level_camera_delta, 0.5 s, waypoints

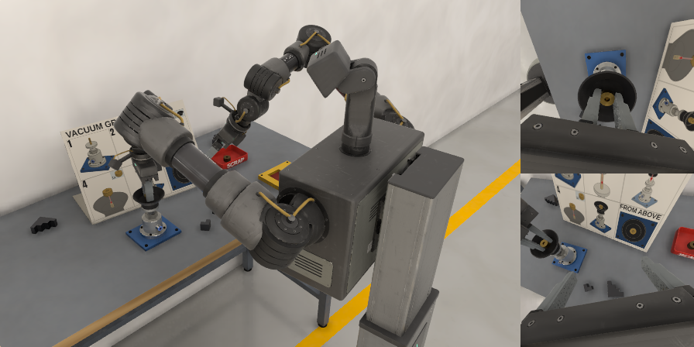R -142 748 1332, -60 78 18, 29 1 96, 110. L -321 822 1200, 0 100 0, -43 0 90, 22. Base. Camera 968, 0 53 85, 100 0 0

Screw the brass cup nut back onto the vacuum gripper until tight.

R500500501500499500500 L500499500500531500515 B500500499
